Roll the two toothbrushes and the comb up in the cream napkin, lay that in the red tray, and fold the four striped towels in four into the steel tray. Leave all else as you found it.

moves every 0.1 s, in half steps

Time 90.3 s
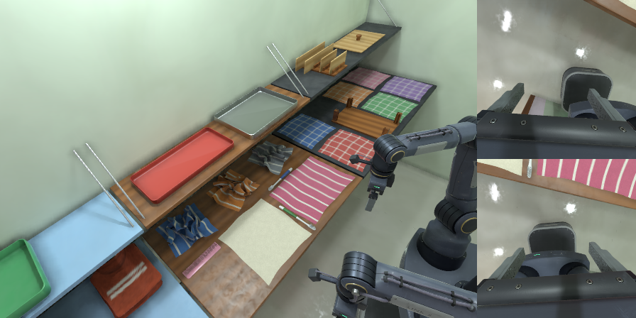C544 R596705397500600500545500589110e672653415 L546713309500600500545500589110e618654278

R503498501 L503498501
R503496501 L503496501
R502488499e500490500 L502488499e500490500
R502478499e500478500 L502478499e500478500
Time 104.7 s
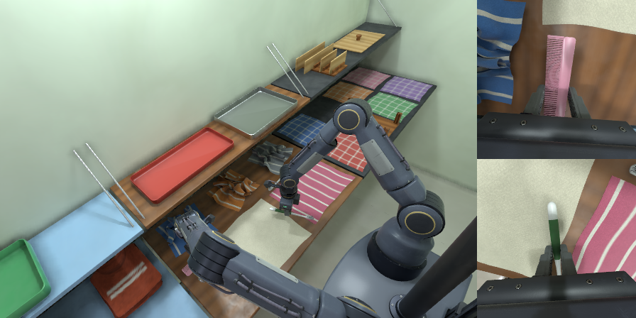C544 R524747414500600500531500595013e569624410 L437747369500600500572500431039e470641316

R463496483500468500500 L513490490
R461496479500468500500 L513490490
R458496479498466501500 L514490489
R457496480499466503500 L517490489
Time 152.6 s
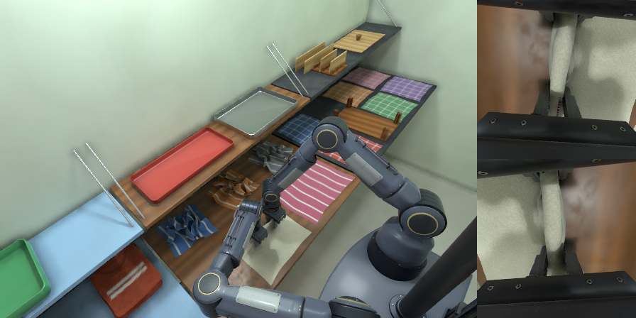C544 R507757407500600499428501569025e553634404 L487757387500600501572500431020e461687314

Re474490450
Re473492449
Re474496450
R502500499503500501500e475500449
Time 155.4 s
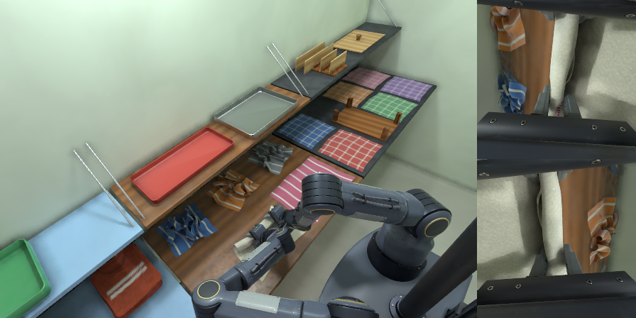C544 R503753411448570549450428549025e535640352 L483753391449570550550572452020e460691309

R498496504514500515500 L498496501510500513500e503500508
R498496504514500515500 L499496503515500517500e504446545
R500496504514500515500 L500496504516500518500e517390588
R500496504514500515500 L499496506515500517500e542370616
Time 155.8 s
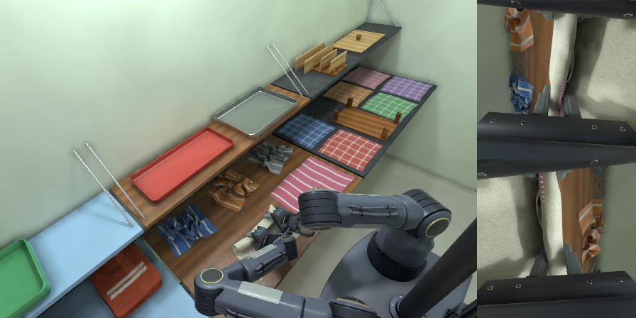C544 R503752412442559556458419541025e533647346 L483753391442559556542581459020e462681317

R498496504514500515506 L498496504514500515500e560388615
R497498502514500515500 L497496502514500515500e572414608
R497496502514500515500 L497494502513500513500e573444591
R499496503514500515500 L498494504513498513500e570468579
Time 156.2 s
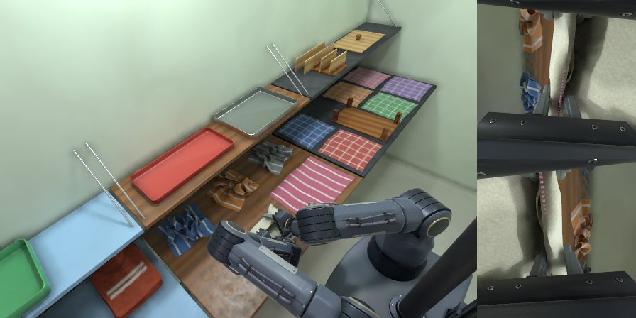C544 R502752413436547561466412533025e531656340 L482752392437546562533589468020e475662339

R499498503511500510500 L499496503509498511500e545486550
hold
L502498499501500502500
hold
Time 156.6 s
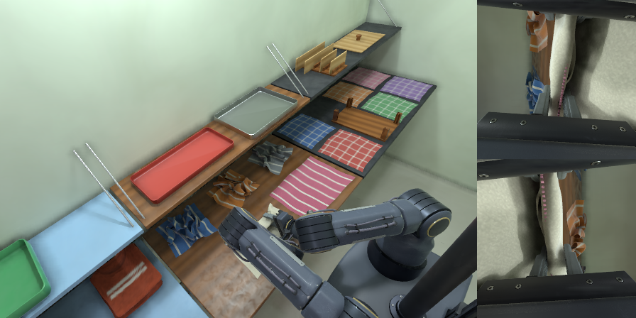C544 R501752413434541563470409529025e531660338 L481752393434541563529591472020e481661345

hold
hold
L502498499
hold
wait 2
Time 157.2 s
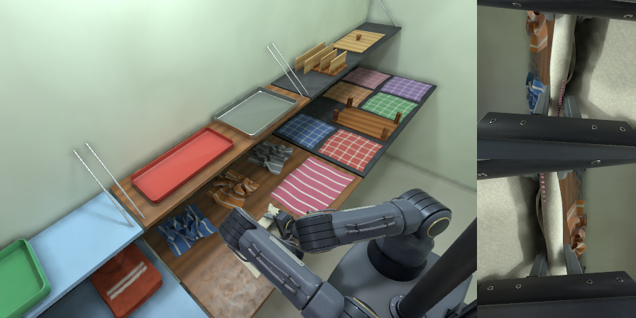C544 R501752413435541563470409529025e531660338 L481752392434541564529591472020e481661345

hold
hold
hold
hold
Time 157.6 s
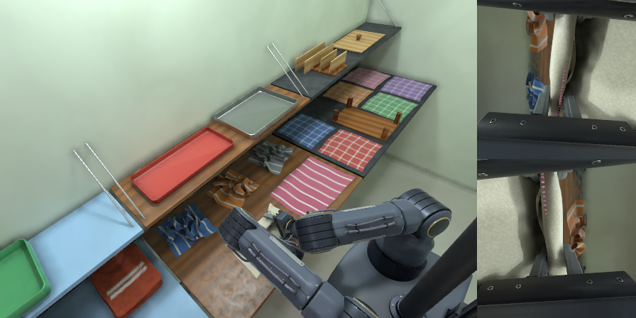C544 R501752413435541563470409529025e531660338 L481752392434541564529591472020e481661345

hold
R502498499501500502500
hold
hold
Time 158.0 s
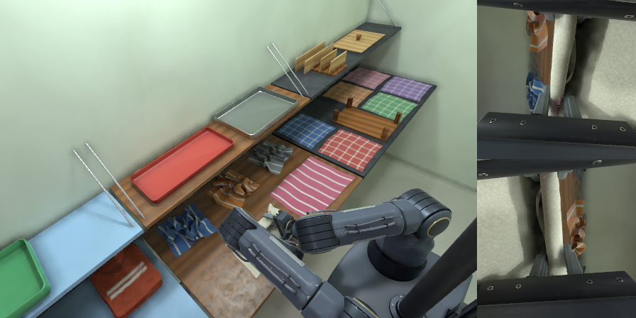C544 R501752413434541563471409528025e531660338 L481752392434540564529591472020e481661345

hold
hold
hold
hold
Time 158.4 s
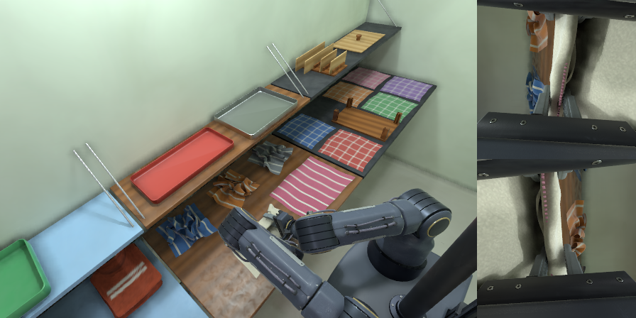C544 R501752413434541563471409528025e531660338 L481752392434540564529591472020e481661345

hold
hold
hold
hold
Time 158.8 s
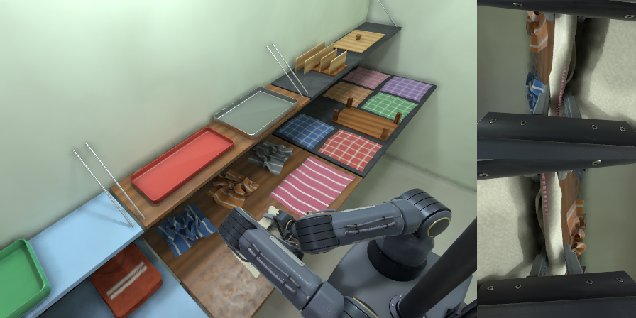C544 R501752413434541563471409528025e531660338 L481752392434540564529591472020e481661345

hold
hold
hold
hold
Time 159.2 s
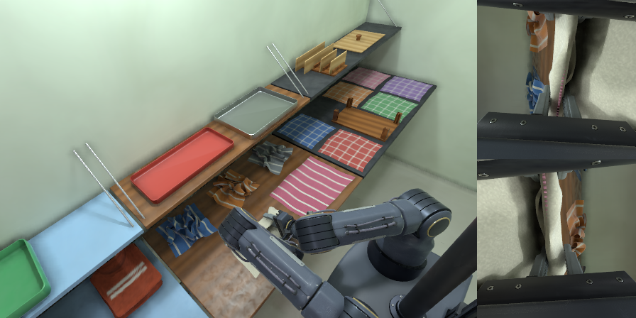C544 R501752413434541563471409528025e531660338 L481752392434540564529591472020e481661345

hold
hold
hold
hold
hold
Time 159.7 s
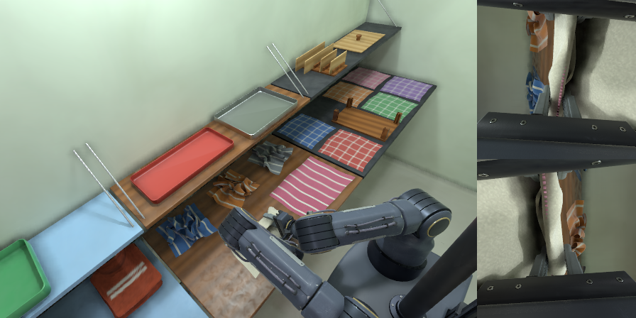C544 R501752413434541563471409528025e531660338 L481752392434540564529591472020e481661345

hold
hold
hold
hold
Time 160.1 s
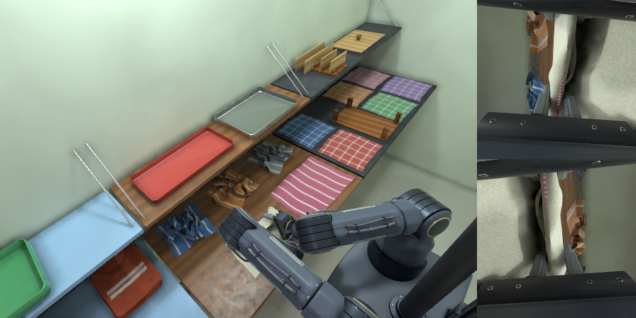C544 R501752413434541563471409528025e531660338 L481752392434540564529591472019e481661345

hold
hold
L502498499500500500506
hold
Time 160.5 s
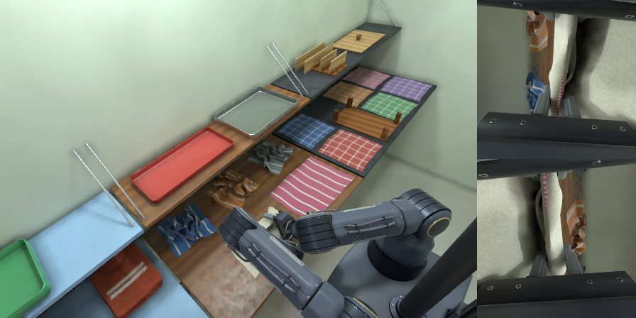C544 R501752413434541563471409528025e531660338 L481752392434540564529591472019e481661345

hold
hold
hold
R503496501 L503496501e509492506
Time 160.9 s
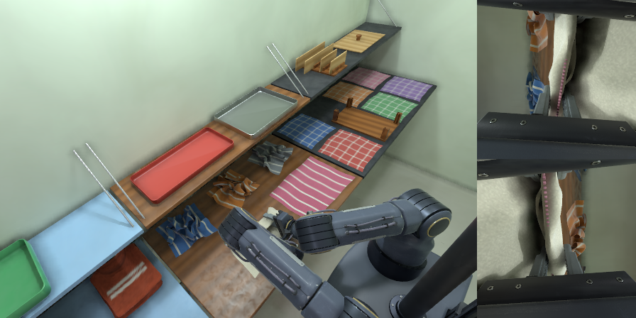C544 R501752413434541563471409528025e531660338 L481752392434540564529591472019e481661345

R503492501500500500511 Le515484512
R502492499 L503492501
R500492500 L502492499
L502490499
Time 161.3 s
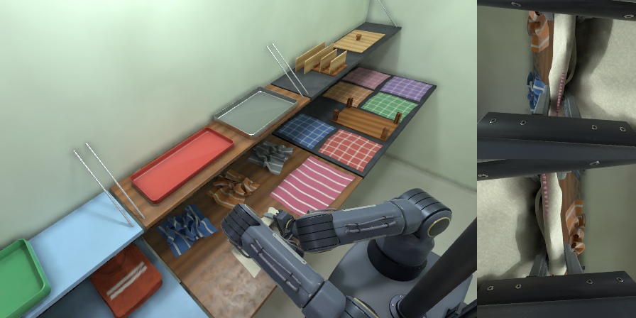C544 R501751413434541563470409529026e531659338 L481751392434540563529591472019e483659347

R503496498 L502488499
R511494491 L502490499500500500506
R522490482
R534484472
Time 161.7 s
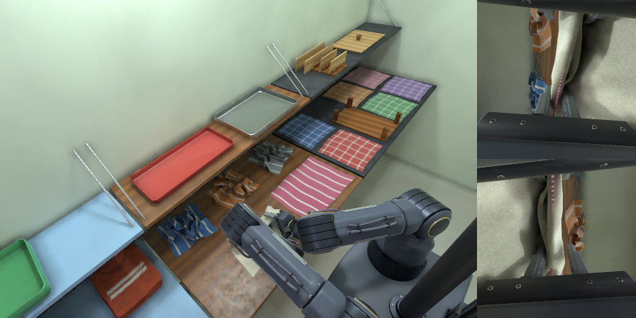C544 R503750411434541563470409529036e532658336 L481749392434541564529591472017e483657346

R540478466
R538476469
R529478475499500498505
R518480487492500491500
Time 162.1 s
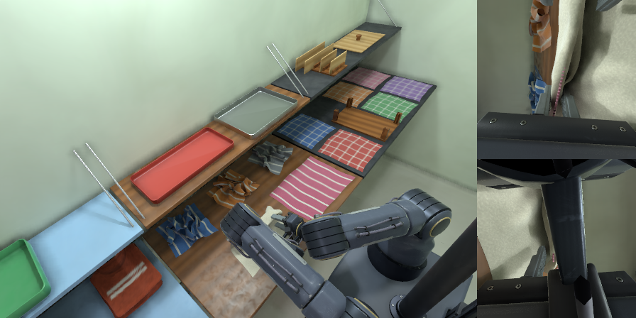C544 R510745405435541563470409529036e534654331 L481749392434541564529591472017e483657346

R507480496482500483509
R501478502479500478500
R501478502479500478514
R502478499479500478500
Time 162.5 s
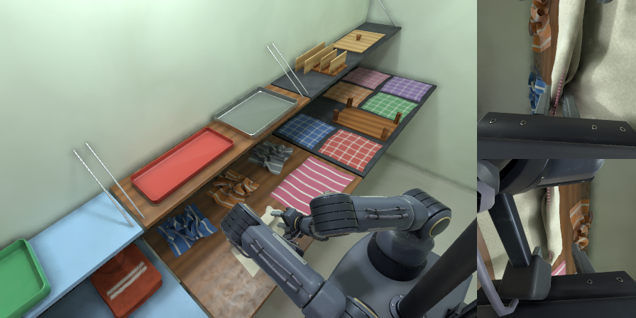C544 R511741405441558556458419540050e539637338 L481749392434541564529591472017e483657346

R504480500478500476505
R502484499478500476500
R502486499478500476503
R498488501476500477500
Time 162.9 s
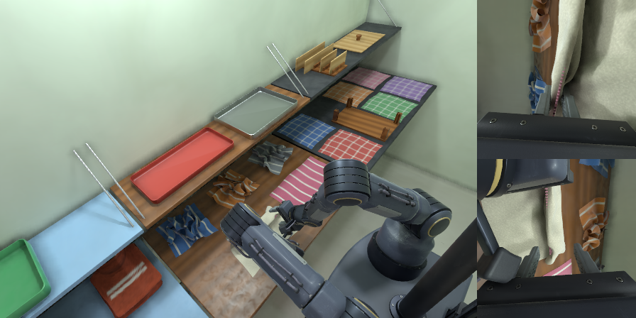C544 R511738405452575546446434552058e547622349 L481749392434541564529591472017e483657346

R497488502476500477504
R493490504478500476500
R490490504477500474503
R489492505475500475500
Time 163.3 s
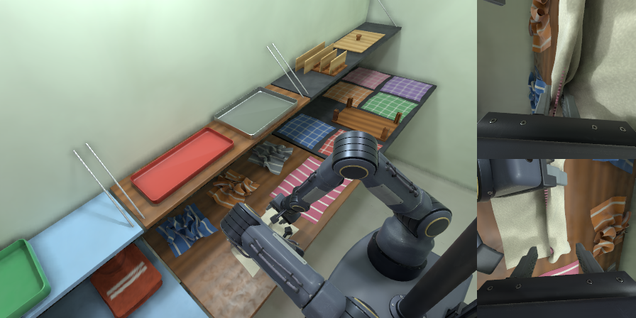C544 R509736406467589532436453561065e553614361 L481749392434541564529591472017e483657346

R487492506475500475503
R485494507477500474500
R484494505477500474504
R484496505475500475500
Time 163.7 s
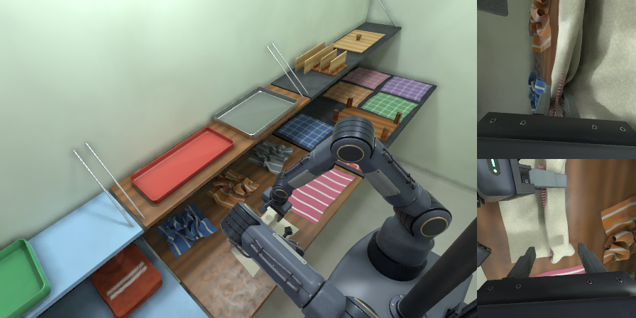C544 R506735407483597517430476567072e555614374 L481749392434541563529591472017e483657346

R486496504476500477500
R489498502479500478500e481532533
R491500501479500478500e476536527
R490504499480500479500
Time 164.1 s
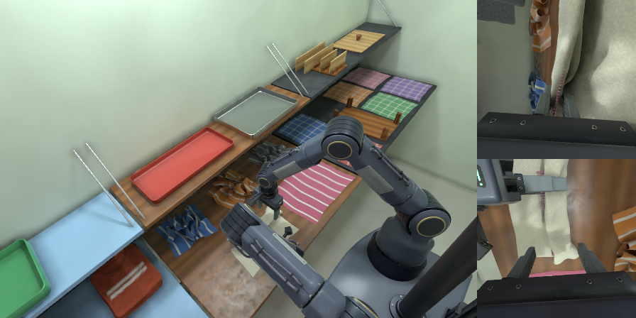C544 R503735408500600501428499569072e552620382 L481749392434541563529591472017e483657346

R488504500481500481500
R488506500481500481500
R488508500480500479500
R489510497480500479500
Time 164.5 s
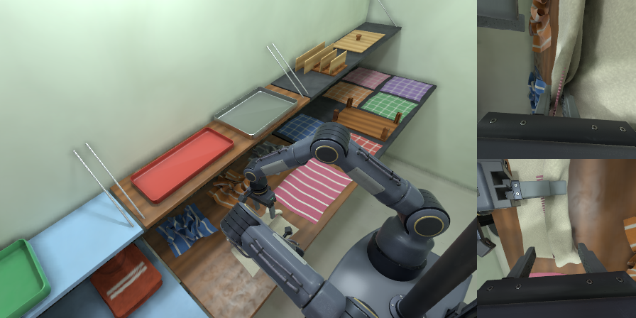C544 R501736408512599488429517568072e547629388 L481749392434541563529591472017e483657346

R489510497480500479500
R489512497481500481500
R491512496484500482500
R495508496490500487500
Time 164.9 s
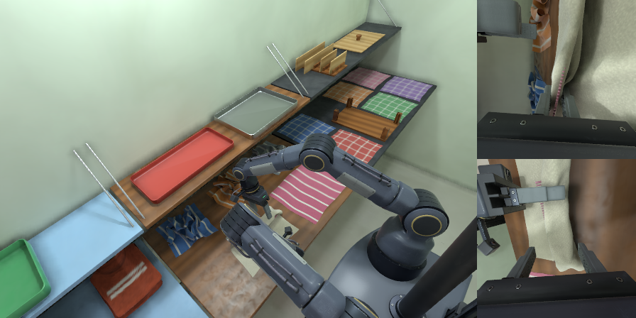C544 R498739408527593474433538564072e541642393 L481749392434541563529591472017e483657346

R499502498
hold
hold
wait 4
R503498501
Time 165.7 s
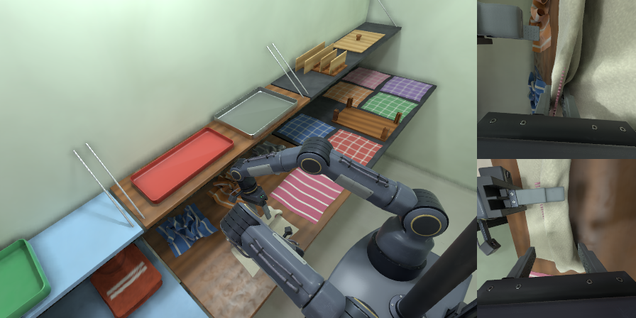C544 R498739408529591472434540563072e541645393 L481749392434541563529591472017e483657346

hold
hold
hold
R506522494
R508544490
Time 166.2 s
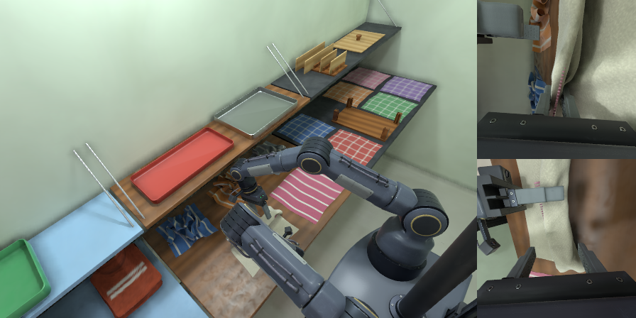C544 R498740408529592472434540563072e540645393 L481749392434541563529591472017e483657346

R510554489
R508546490
R508534490
R507524493500500500497
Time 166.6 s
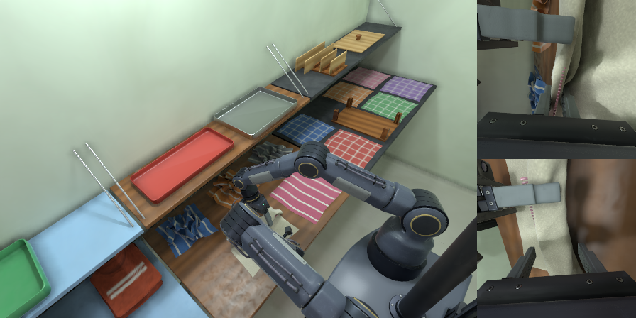C544 R500750406530591472434541563072e539650394 L481749392434541563529591472017e483657346

R505512497
R503504498
R502500496
R502500496500500500497
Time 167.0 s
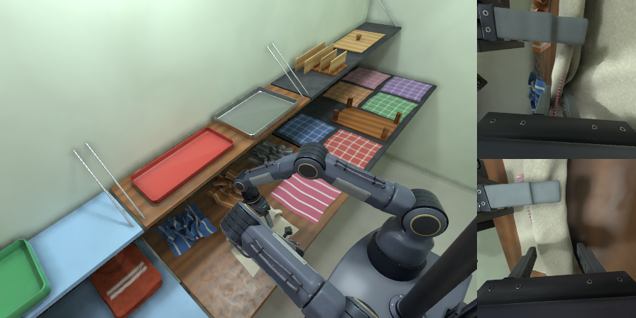C544 R500752405529591472434541563069e539650394 L481749392434541563529591472017e483657346

hold
R502498499500500500497
hold
R502498499500500500497
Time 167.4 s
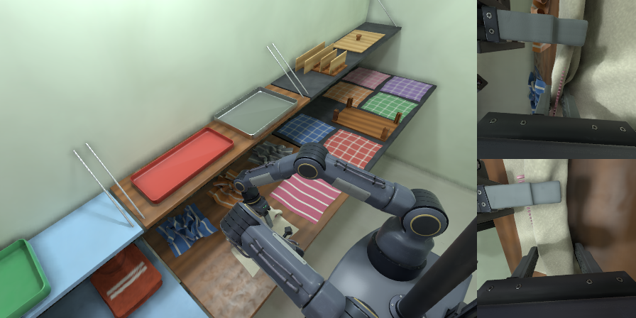C544 R500752405530591472434541563063e538650394 L481749392434541563529591472017e483657346

hold
R502498499500500500497
hold
R502498499500500500497
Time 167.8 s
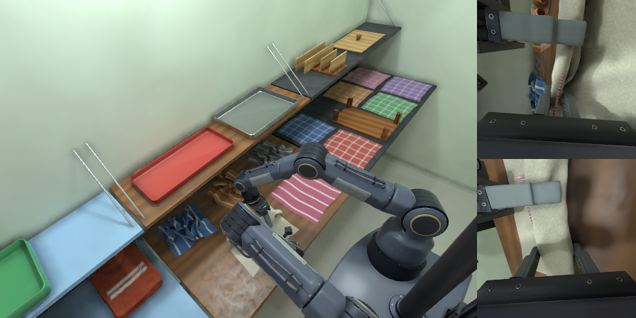C544 R500752405530591472434541563057e538650394 L481749392434541563529591472017e483657346

hold
R502500499500500500497
hold
R503498501500500500497
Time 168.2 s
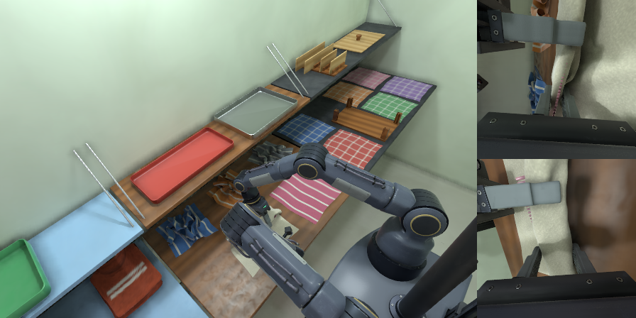C544 R500752405530591472434541563051e538651394 L481749392434541563529591472017e483657346

hold
R502498499500500500497
hold
R502500499501500502497
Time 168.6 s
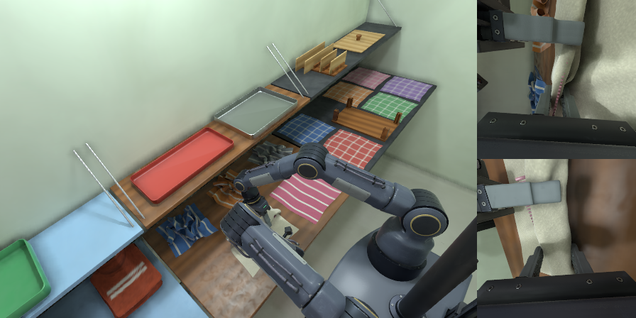C544 R500752405530591472434541563046e538651394 L481749392434541563529591472017e483657346

hold
R502498499500502500497
L502498499
R500498500500500500497
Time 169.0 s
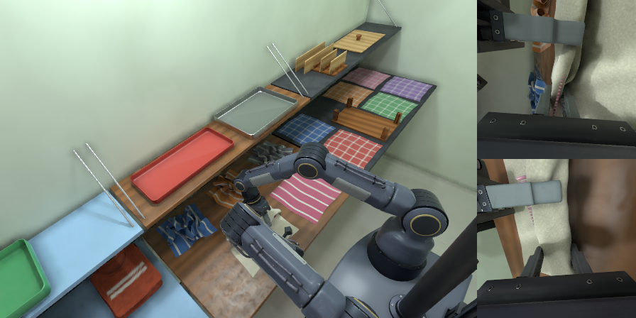C544 R500752405530591471435541563044e539650394 L481749393434541563529591472017e483657346

hold
hold
R502500499
hold
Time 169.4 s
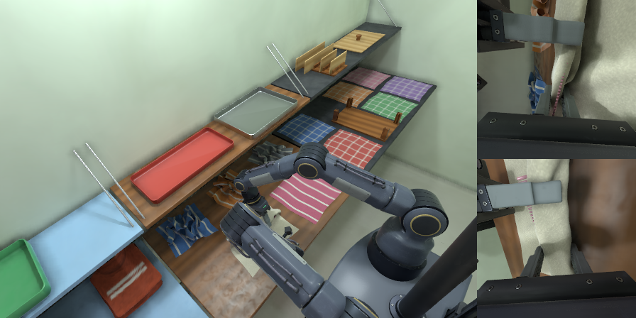C544 R500752405530591472434541563044e539650394 L481749393434541563529591472017e483657346

hold
L502500499500500500509
L502502499500500500515
R502498499500502500497 L502502499
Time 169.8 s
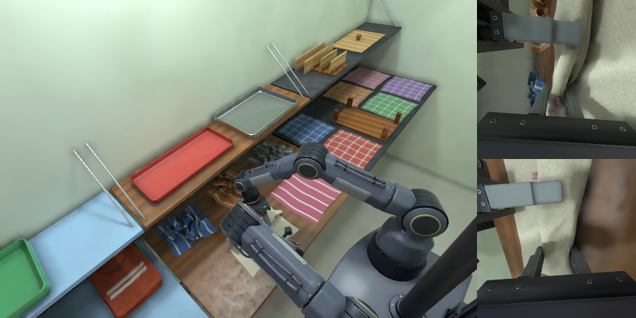C544 R500752405529591472434541563042e539650394 L481750393434541563529591472025e483657346

R502498499500502500497
L502500499
R502498499500500500497 L503498498
L509496492
